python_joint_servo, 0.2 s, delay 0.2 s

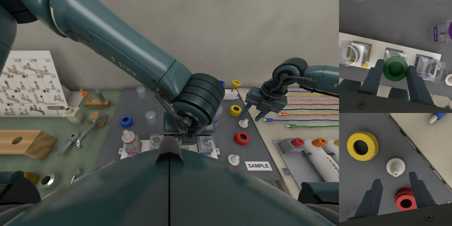R joints 99 70 -110 110 -91 78 -110, 410 -342 74, 0 0 -100, -50 -87 0, 45. L joints 118 1 -104 123 -87 71 -60, 281 -43 150, 25 -1 -97, -1 -100 0, 38. Torso joints 360. Base. Head 0 52. Camera 104 0 480, 62 0 -79, 0 -100 0
right.servo_j([1.721, 1.227, -1.921, 1.928, -1.595, 1.358, -1.926])
right.gripper.move(0.045)
left.servo_j([2.051, 0.015, -1.815, 2.151, -1.511, 1.243, -1.051])
left.gripper.move(0.038)
torso.move(0.360)
base.move(0.000, 0.000, 0.000)
head.move(-0.001, 0.906)

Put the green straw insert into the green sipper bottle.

right.servo_j([1.665, 1.193, -2.008, 1.889, -1.648, 1.228, -1.918])
left.servo_j([2.010, -0.015, -1.871, 2.147, -1.579, 1.211, -1.015])
left.gripper.move(0.032)
head.move(-0.003, 0.905)
